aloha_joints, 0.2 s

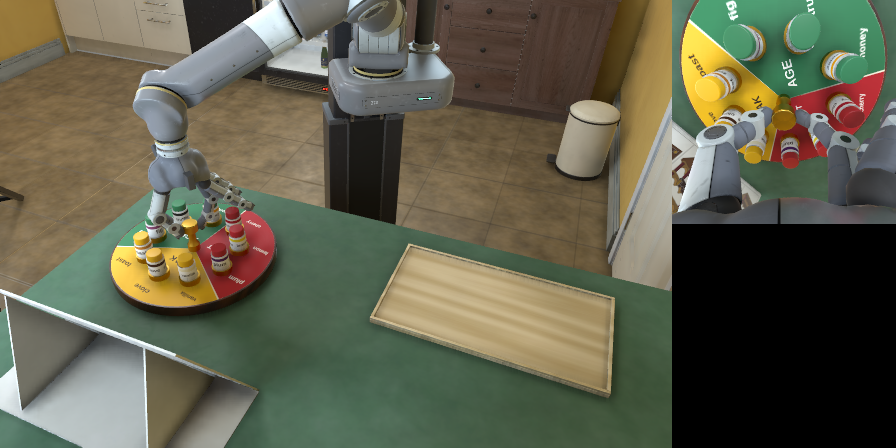R joints 15 60 -58 92 36 73 134, 416 -482 90, 0 0 -100, -44 90 0, 26, tips 0 -26 175, 30 126 156, 0 23 177, -30 124 158. Torso joints 820. Base. Camera 1351 -338 769, -78 14 -60, 18 98 -1
[0.270, 1.044, -1.019, 1.602, 0.624, 1.277, 2.336, 0.17, 0.000, -0.026, 0.175, 0.030, 0.126, 0.156, 0.000, 0.023, 0.177, -0.030, 0.124, 0.158, 0.820, 0.000, 0.000, 0.000]

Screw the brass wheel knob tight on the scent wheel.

[0.270, 1.034, -1.015, 1.609, 0.628, 1.269, 2.316, 0.13, 0.000, -0.026, 0.175, 0.030, 0.126, 0.156, 0.000, 0.023, 0.177, -0.030, 0.125, 0.157, 0.820, 0.000, 0.000, 0.000]
